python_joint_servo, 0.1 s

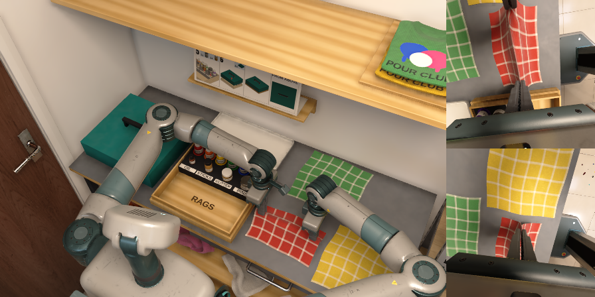R joints 92 50 -93 121 -90 88 -19, 518 -240 79, 0 0 -100, -100 0 0, 4. L joints 96 11 -97 103 94 -83 1, 524 -50 78, 1 0 -100, -100 0 -1, 2. Torso joints 625. Base. Camera -209 -431 1404, 52 37 -77, 51 -86 -7
right.servo_j([1.608, 0.870, -1.619, 2.106, -1.566, 1.540, -0.331])
right.gripper.move(0.004)
left.servo_j([1.672, 0.188, -1.695, 1.799, 1.635, -1.440, 0.026])
left.gripper.move(0.002)
torso.move(0.625)
base.move(0.000, 0.000, 0.000)

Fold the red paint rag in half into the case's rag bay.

right.servo_j([1.652, 0.866, -1.592, 2.099, -1.510, 1.583, -0.336])
left.servo_j([1.715, 0.189, -1.668, 1.798, 1.686, -1.471, 0.021])
left.gripper.move(0.003)
